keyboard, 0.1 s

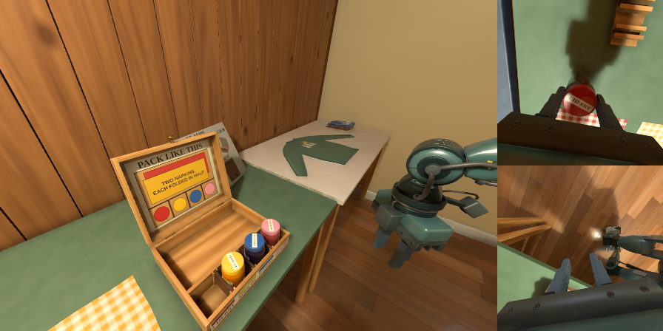R 288 333 248, -1 100 -1, 3 -1 -100, 36. L -733 415 10, 0 100 0, 70 0 71, 56. Base. Camera 506, 0 46 89, 100 0 0

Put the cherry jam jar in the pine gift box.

L> d20 r7 w9 e4 x10
